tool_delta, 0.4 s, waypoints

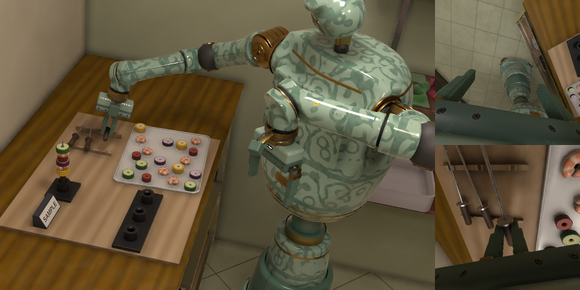R -220 1170 1839, -21 97 -14, 98 22 4, 15. L 215 841 1173, 0 100 0, -59 0 81, 110. Base. Camera 1254, 6 54 84, 99 -12 0

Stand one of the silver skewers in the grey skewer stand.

R425510477512522475485 L500500500 B500500500
